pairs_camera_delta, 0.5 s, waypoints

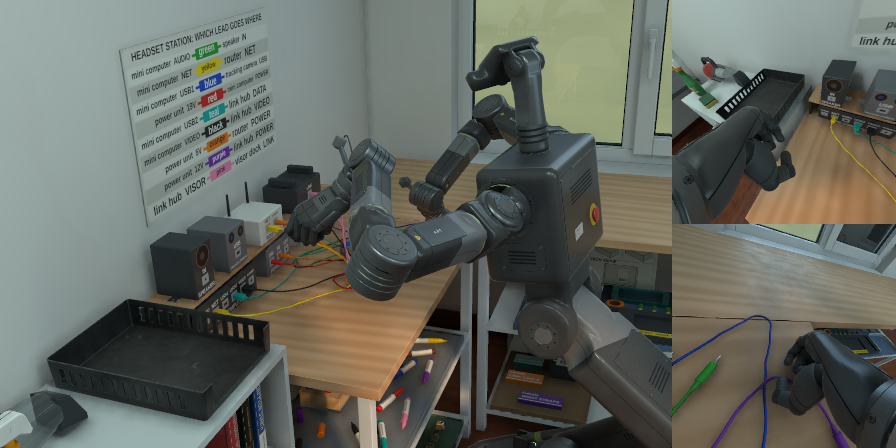R 280 41 2238, -15 77 62, 79 -28 54, 9, tips 17 29 106, 18 64 108, 6 44 74, -10 40 66, -21 39 60. L -56 31 1615, -13 71 69, 90 -22 39, 7, tips 17 -31 107, 18 -62 108, 6 -43 74, -10 -40 66, -22 -39 60. Base. Camera 907, -6 -92 -38

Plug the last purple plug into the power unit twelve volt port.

R: position x=-9 y=-23 z=-12 rotation rx=-1.9 ry=-12.8 rz=-6.0 grip=-2 thumb thumb_x=+0 thumb_y=+2 thumb_z=+1 index index_x=+1 index_y=-1 index_z=+0 middle middle_x=-1 middle_y=+0 middle_z=+0 ring ring_x=+0 ring_y=+0 ring_z=+0 little little_x=+0 little_y=+0 little_z=+0 | L: position x=+0 y=+0 z=+0 grip=-1 thumb thumb_x=+0 thumb_y=+0 thumb_z=+0 index index_x=+0 index_y=+0 index_z=+0 middle middle_x=+0 middle_y=+0 middle_z=+0 ring ring_x=+0 ring_y=+0 ring_z=+0 little little_x=+0 little_y=+0 little_z=+0 | base forward=+0 left=+0 turn_left=+0.0
